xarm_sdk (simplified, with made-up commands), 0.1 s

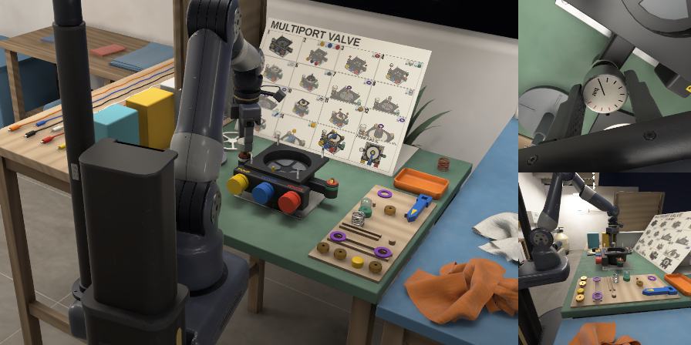R 508 40 108, 0 0 -100, -81 -58 0, 42. Base. Camera -966 -470 870, 84 27 -48, 32 -95 4
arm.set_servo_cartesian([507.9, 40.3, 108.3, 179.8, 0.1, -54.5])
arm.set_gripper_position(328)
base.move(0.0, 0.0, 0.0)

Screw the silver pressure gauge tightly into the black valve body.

arm.set_servo_cartesian([508.3, 39.8, 107.0, 179.7, 0.0, -82.5])
arm.set_gripper_position(268)
base.move(-0.1, 0.1, 0.0)
